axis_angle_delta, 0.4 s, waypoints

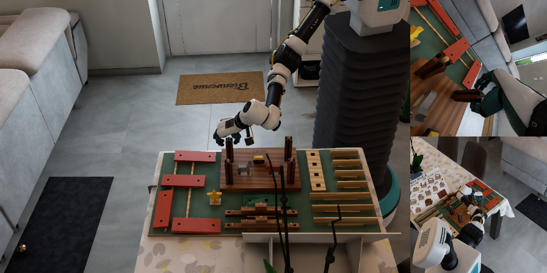R 279 -695 138, -33 10 -94, -27 -96 -1, 34, tips 15 22 125, 24 71 126, 6 71 126, -10 41 60, -22 40 55. Base. Camera 1486 -908 1254, -75 8 -66, 18 98 -9

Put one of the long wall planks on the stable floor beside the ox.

position: 0.1 -0.1 2.0; gripper: 3.3; thumb: 0.0 0.0 0.0; index: 0.0 0.0 0.0; middle: 0.0 0.0 0.0; ring: 0.0 0.0 0.4; little: 0.0 0.0 0.4
base: 0.0 0.0 0.0
